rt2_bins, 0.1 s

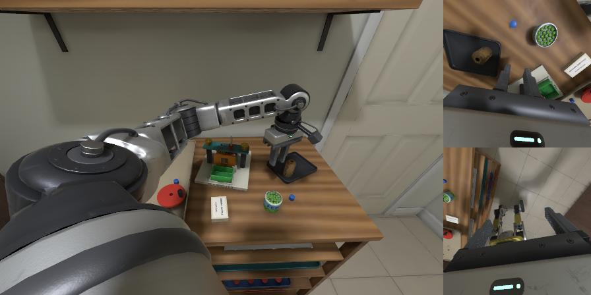R 361 -181 365, 0 0 -100, 0 -100 0, 110. L 489 296 130, 0 0 -100, -98 19 0, 27. Base. Head 53 37. Camera 92 70 498, 48 64 -60, 80 -60 0

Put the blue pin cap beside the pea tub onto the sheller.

0 128 128 128 128 128 128 0 131 113 118 129 128 131 192 128 128 128 128 128
